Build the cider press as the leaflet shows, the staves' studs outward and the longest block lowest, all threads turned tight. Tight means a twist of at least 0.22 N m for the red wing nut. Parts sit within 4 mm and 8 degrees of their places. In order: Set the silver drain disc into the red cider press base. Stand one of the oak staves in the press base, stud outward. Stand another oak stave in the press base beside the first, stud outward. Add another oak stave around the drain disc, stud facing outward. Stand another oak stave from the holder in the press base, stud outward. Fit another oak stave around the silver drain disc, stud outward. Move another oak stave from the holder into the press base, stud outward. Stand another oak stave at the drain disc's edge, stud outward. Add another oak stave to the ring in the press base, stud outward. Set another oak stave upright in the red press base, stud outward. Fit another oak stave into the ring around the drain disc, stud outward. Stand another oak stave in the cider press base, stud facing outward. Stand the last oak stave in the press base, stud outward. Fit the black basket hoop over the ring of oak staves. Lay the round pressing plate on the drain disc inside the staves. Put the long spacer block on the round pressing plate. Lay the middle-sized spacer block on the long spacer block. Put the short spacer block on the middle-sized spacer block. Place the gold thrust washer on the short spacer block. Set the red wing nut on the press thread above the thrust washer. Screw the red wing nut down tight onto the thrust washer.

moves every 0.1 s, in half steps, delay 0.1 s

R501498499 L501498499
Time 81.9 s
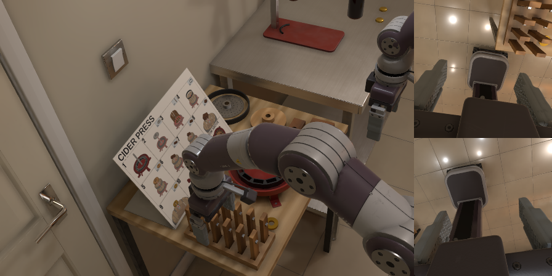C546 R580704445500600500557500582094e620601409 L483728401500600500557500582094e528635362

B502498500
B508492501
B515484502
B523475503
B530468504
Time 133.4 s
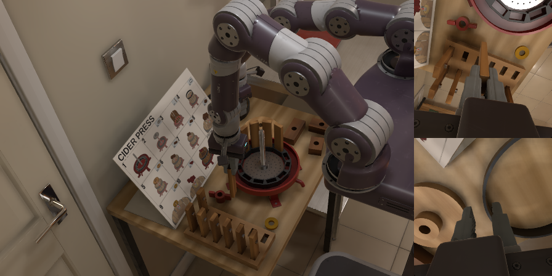C546 R499794561500600500443500582026e539686535 L496757467499600500597501474011e510632455

L605494563501460499500
L602498566501460499500
L600502569501460499500
L589504572501462499500
L578506569500466497500
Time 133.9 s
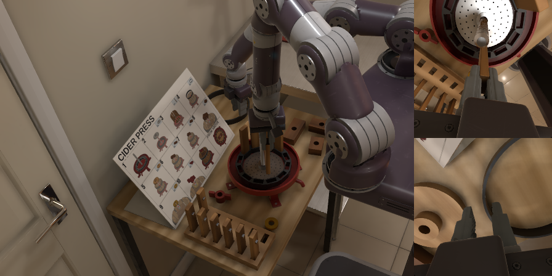C546 R499794561500600500443500582026e539686535 L522757485499600500599501510011e530631470

L557508559501474499500
L539510545501482499500
L527510535
L520506528
L514502515
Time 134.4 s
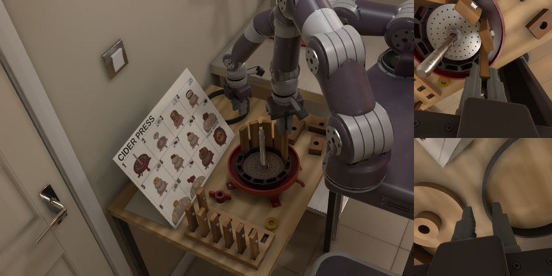C546 R498794561500600500443500582026e539686535 L532759498500600499597500524011e539635476

hold
hold
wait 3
L500498497
L499500496
hold
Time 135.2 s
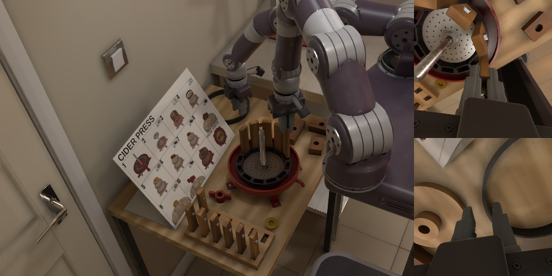C546 R499794561500600500443500582026e539686535 L533759498500600500597500524011e539636477

hold
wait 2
L502504496
L502508496
L500510497
L501508499
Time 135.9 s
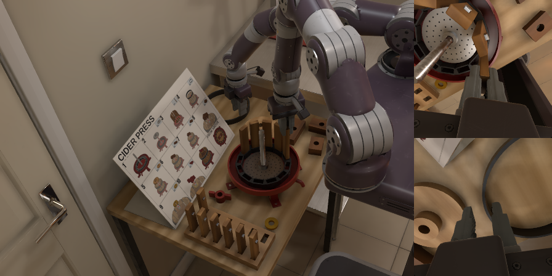C546 R499794561500600500443500582026e539686535 L533761498500600500597500524011e539637477

L501508499
L500508497
L500508497
L500508497
L501508499
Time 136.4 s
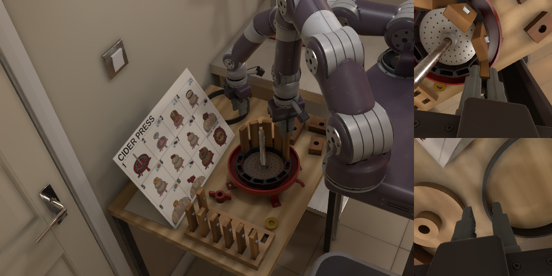C546 R499794561500600500443500582026e539686535 L533763498500600500597500524011e538640479

L501508499
L500508497
L502506496
hold
hold
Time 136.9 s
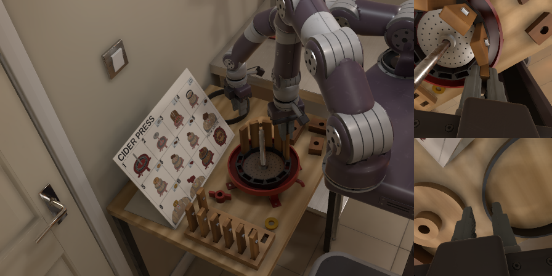C546 R499794561500600500443500582026e539686535 L533766498500600500597500524011e538641479

L500498497
hold
L500500497500500500517
hold
hold
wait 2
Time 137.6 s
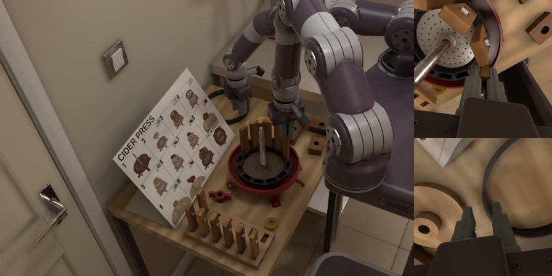C546 R499794561500600500443500582026e539686535 L533766498500600499597500524025e538642479

hold
L501486499
L501468499
L500446497500504500500
L497424494500512500500
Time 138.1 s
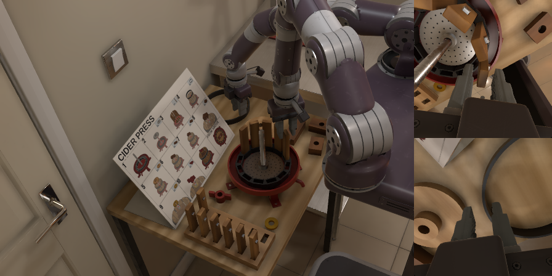C546 R499794561500600499443500582026e539686535 L533760498500600500597500523028e539636477

L475426482500520500500
L441450460500528500500
L411476443500530500500
L397492437500530500500
L392500434499530501500
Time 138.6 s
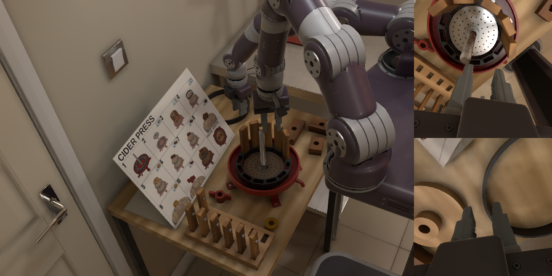C546 R498794561500600500443500582026e539686535 L516748488501600501600499499028e528626465

L392504431499530501500
L396514433499530501500
L398528434500532503500
L400542434500532503500
L404554439497530503500
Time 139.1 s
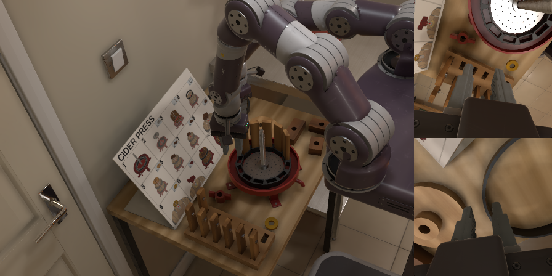C546 R499794561500600500443500582026e539686535 L488754472501600501595499470028e508632453

L410558445497528503500
L420556449500526503500
L436544458500522503500
L454530469500516503500
L474518481500510503500
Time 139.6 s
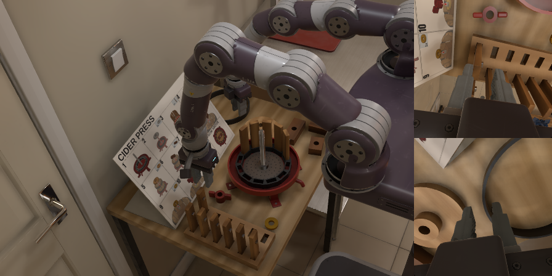C546 R498794561500600500443500582026e539685535 L469767460501600500587499450028e494646446

L490508490
hold
hold
hold
hold
hold
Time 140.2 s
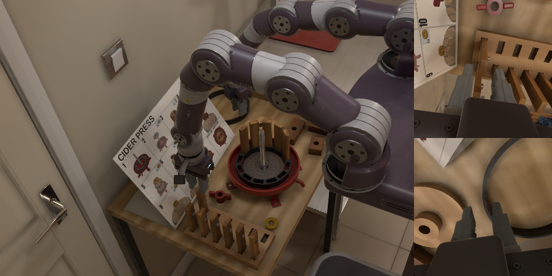C546 R498794561500600500443500582026e539686535 L467768459500600500586500448028e493647445

L501498501
L503498503
hold
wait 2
L501514499
L503532497
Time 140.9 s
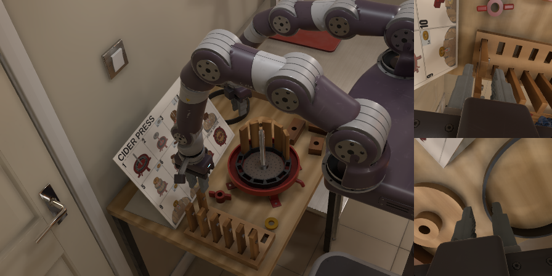C546 R498794561500600500443500582026e539685535 L467768460500600500586500449028e493648446

L503538497
L501532499
L501522499
L501510499500500500472
L501502499
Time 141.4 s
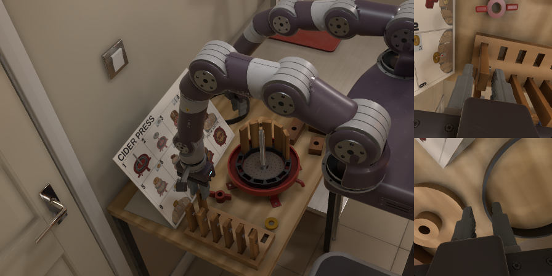C546 R498794561500600500443500582026e539685535 L467777459500600500586500449028e491655446

hold
hold
L503494500
L503476500
L506454500
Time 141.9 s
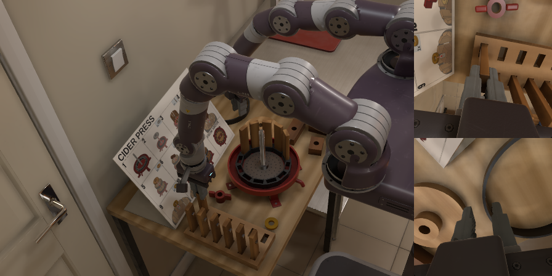C546 R498794561500600500443500582026e539686535 L467776459500600500586500449011e491653446

L520436506500498500500
L539426516500494500500
Re499504501 L571432529500492500500e543432526
L602448545499488499500
L617468552500486497500
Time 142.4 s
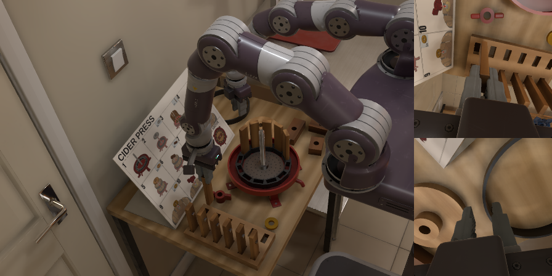C546 R498794561500600500443500582026e539685535 L478760464499600500588501453011e502636451

L621484554500486497500
L621492554501486499500
L623498552501486499500
L620500552501486499500
L614502549500486497500
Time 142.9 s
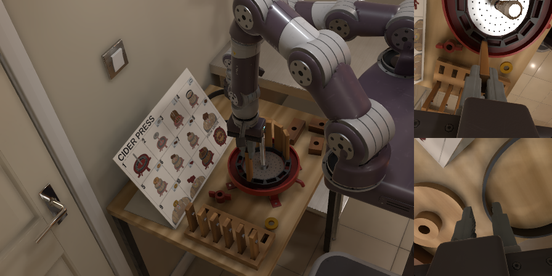C546 R498794561500600500443500582026e539685535 L510757478499600500594501465011e522631466

L598506540500488497500
L575512531501492499500
L554512523
L539508516
L522504506
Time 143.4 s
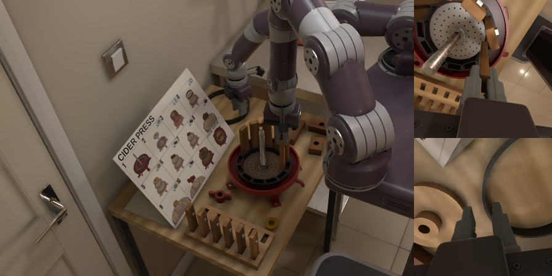C546 R499794561500600500443500582026e539686535 L531759488500600500596500472011e536633474

hold
hold
hold
hold
hold
hold
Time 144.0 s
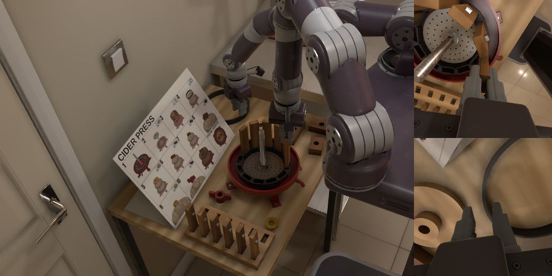C546 R499794561500600500443500582026e539685535 L532759488500600500596500472011e537634474

L502498496
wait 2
L500500497
L500504497
L500506494
L502508496
L500508497
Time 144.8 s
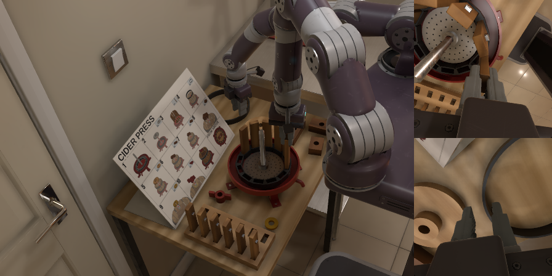C546 R499794561500600500443500582026e539685535 L532761488500600500596500472011e536635475

L500508497
L500508497
L501508499
L501508499
L502510496
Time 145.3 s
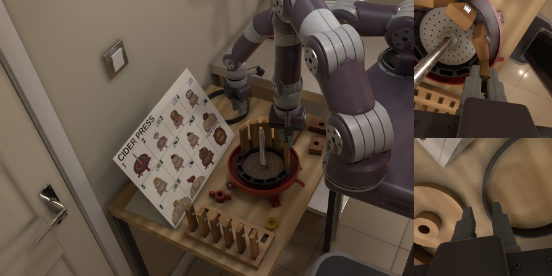C546 R499794561500600500443500582026e539685535 L532763488500600500596500472011e536637476

L502510496
L500508497
L501508499
hold
hold
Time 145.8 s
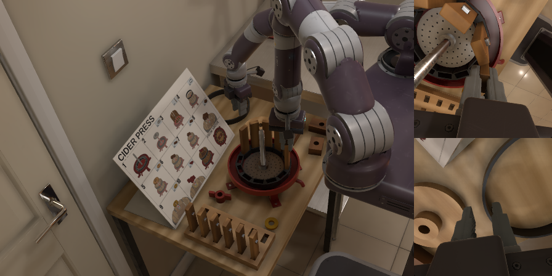C546 R499794561500600500443500582026e539685535 L532766488500600500596500472011e536640477

hold
L500498497500500500517
hold
hold
hold
hold
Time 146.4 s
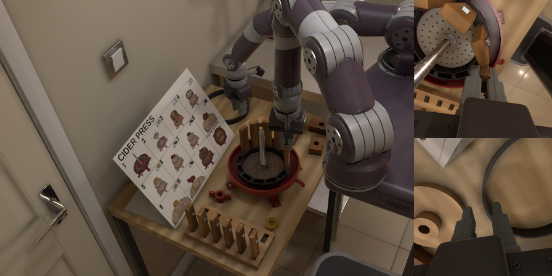C546 R499794561500600500443500582026e539685535 L532766488500600500596500472011e536640477

hold
hold
hold
L502488496
L502470496
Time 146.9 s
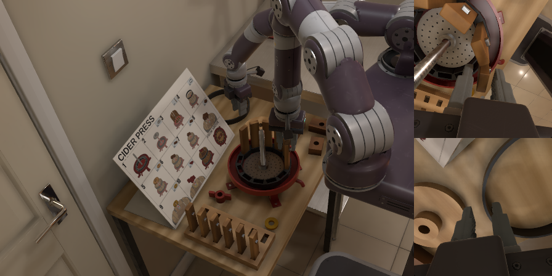C546 R499794561500600500443500582026e539685535 L532766488500600500596500472028e536639477

L500452494500486500500
L497444491500460500500
L488454470500434500500
L475480438500414500500
L463502417500402500500
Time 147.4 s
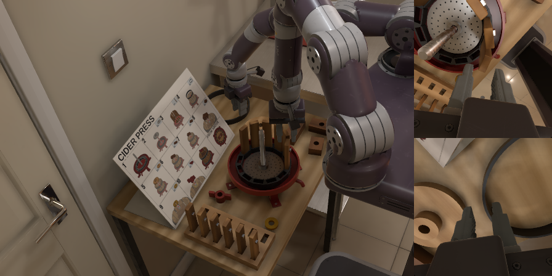C546 R499794561500600499443500582026e539686535 L530754484500600501600500508028e534628469

Re500500500 L459510409500398500500e439504475
L459514407500396500500e430512472
L464520405499396499500
L465520407499398499500
L464520408499398501500
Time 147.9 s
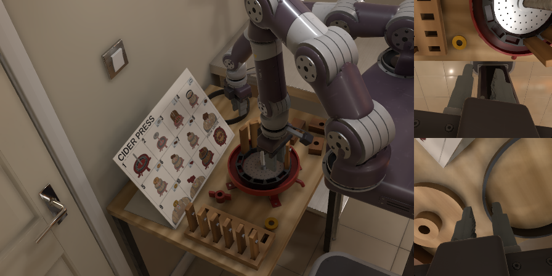C546 R498794561500600500443500582026e539685536 L520758460501600500551499586028e516632459

L462522407499398501500
L461524408499398501500
L462522410499398501500
L462522410499398501500
L467520418499410501500
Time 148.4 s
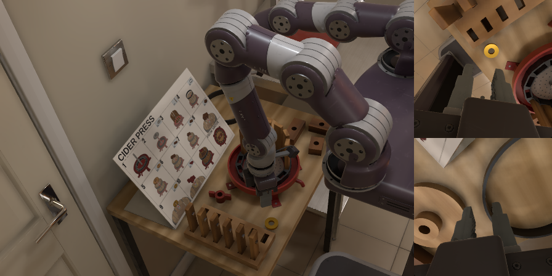C546 R498794561500600500443500582026e539685536 L509764436501600500459500591028e496639437

L471518431499422501500
L478514447499440501500
L486508461499458501500
L492504477499474501500
hold
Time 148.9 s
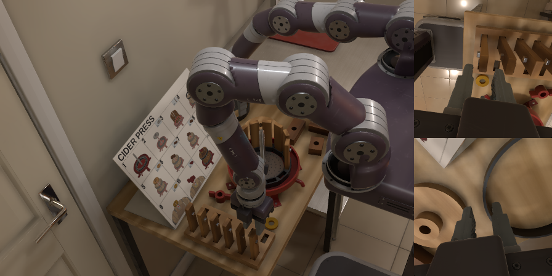C546 R498794561500600500443500582026e539685535 L503768421500600501415500553028e491642421

hold
hold
hold
hold
L501498501
hold
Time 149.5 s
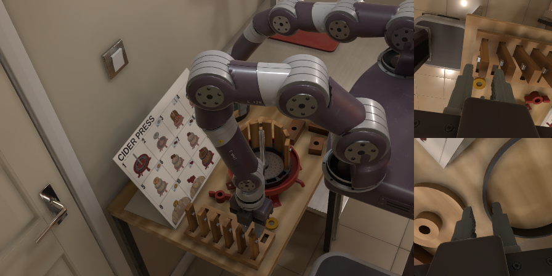C546 R498794561500600500443500582026e539685535 L502768420500600500414500551028e491642422

L503498500
hold
hold
L501516499
L501534499
L500538500
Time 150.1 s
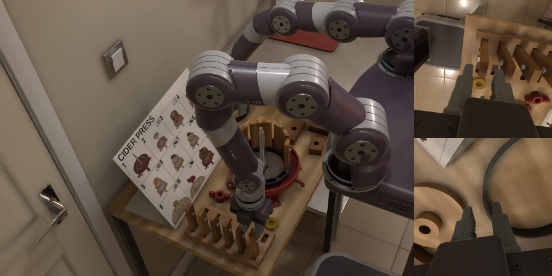C546 R499794561500600500443500582026e539685535 L503771421500600500414500551028e489646422

L500534500
L501522499
L503510500500500500472
L503502500
hold
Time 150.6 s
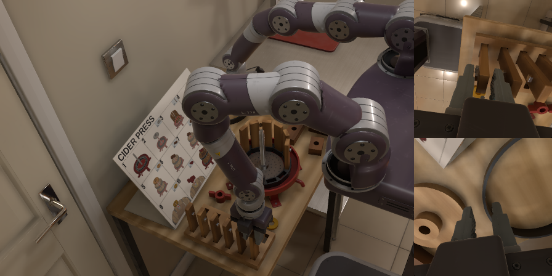C546 R498794561500600500443500582026e539685535 L502777421500600500414500551011e487652422

hold
L501496499
L501478499
L501458501500502500500
L505440509500510500500
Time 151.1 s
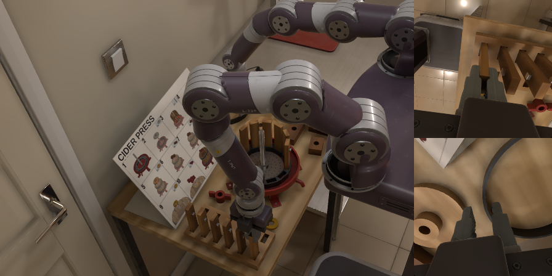C546 R498794561500600500443500582026e539685535 L502773421500600500414500552011e489647422

L506430521500524500500
L511440550500554500500
L513456575500584500500
L510466589500600500500
L505472594500606500500
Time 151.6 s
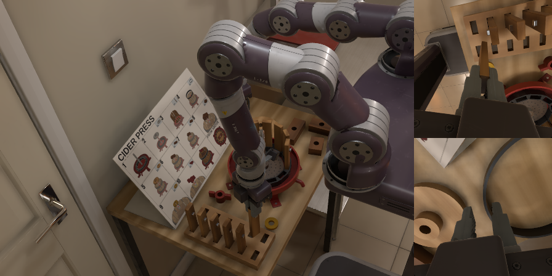C546 R498794561500600500443500582026e539685535 L504759435500600499457500590011e500632437

L500482593501606499500
L495490595501606499500
L493496592501606499500
L491498593500608500500
L490500592501606501500
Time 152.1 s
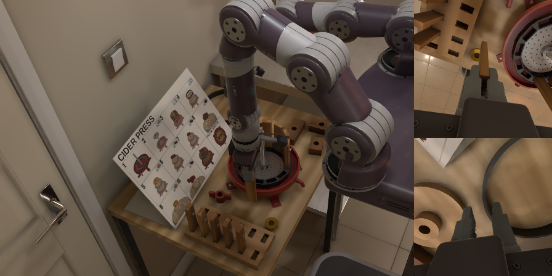C546 R498794561500600500443500582026e539685535 L502756461500600499551501586011e511630453

Re501504499 L490502592501606501500e521516543
L488500593501606499500
L488498590501604499500
L489502582501596501500
L489506573501584501500
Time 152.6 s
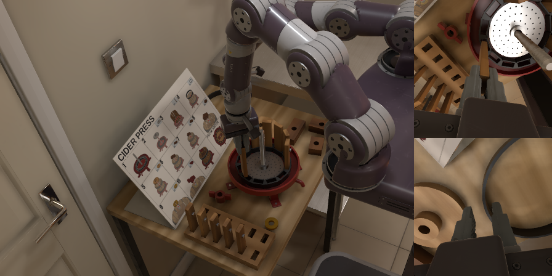C546 R498794561500600500443500582026e539685535 L499757485500600499600500507011e516635464

L491506561501564501500
L494506544503542500500
L496506537503522500500
L496506531
L498504518
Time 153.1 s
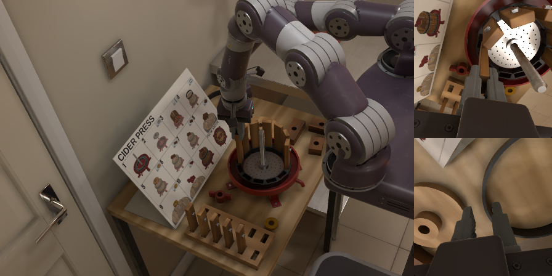C546 R498794561500600500443500582026e539685535 L497759498500600500596500472011e517641470

L500500506
hold
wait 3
L500498497
L499498496
hold
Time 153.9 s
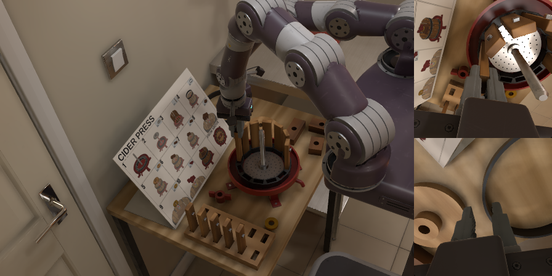C546 R499794561500600500443500582026e539685535 L497759499500600500596500472011e517641470

L502498496
hold
hold
L501500499
L501504499
L501508499
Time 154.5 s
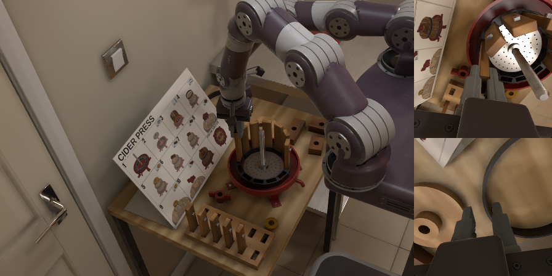C546 R499794561500600500443500582026e539685535 L497760499500600500596500472011e516642470

L501508499
L501508499
L501508499
L501508499
L501508499
